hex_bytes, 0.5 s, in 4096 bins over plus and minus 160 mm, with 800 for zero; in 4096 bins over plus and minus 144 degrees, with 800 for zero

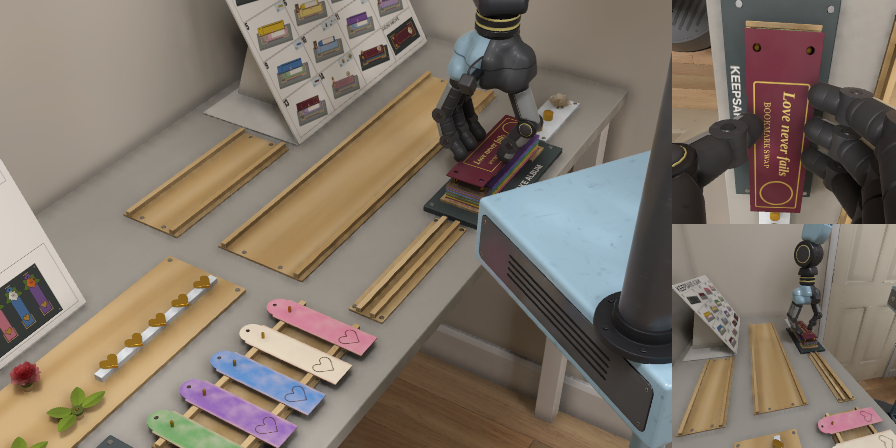R 211 779 1241, 1 100 -1, -84 1 54, 33, tips 0 -29 176, 30 27 178, 0 27 178, -30 27 178. Camera 853, 0 60 80, 100 1 0

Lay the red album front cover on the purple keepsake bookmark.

7FC801891800800800E1C800800800800800800800800800800800800
